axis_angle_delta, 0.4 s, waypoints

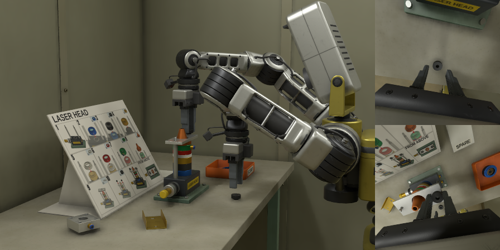R 491 -43 191, 0 0 -100, -20 -98 0, 26. L 326 11 52, 0 0 -100, -6 -100 0, 42. Base. Camera -50 1498 441, 33 -93 -14, -94 -33 0

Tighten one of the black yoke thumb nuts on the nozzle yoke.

right position: 0.0 -0.1 -0.1; rotation: 0.00 0.01 -1.00 50.5; gripper: 0.0
left position: 0.0 0.0 0.0
base: 0.0 0.0 0.0
